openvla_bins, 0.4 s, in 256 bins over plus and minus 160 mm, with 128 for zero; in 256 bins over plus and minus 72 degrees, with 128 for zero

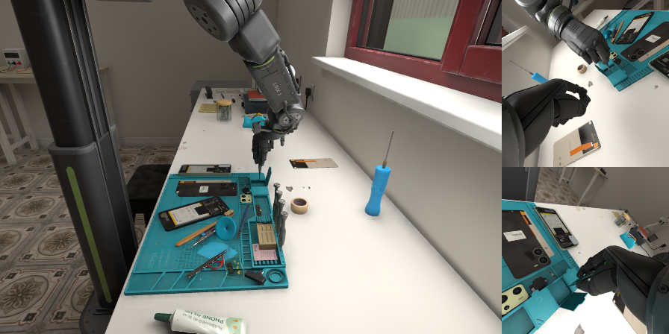R 27 -18 811, -5 91 41, -41 -39 82, 3, tips 12 32 104, 20 47 106, 5 48 105, -8 34 52, -18 34 47. L 100 -97 926, -8 89 45, -19 -46 87, 0, tips 28 -65 79, 24 -89 104, 5 -33 54, -8 -32 49, -18 -31 46. Base. Camera 1180, 2 -89 -45

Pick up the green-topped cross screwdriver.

127 130 127 128 128 128 0 128 128 128 128 128 128 128 128 128 128 128 128 128 128 128 128 128 128 128 128 128 0 128 128 128 128 128 128 128 128 128 128 128 128 128 128 128 128 128 128
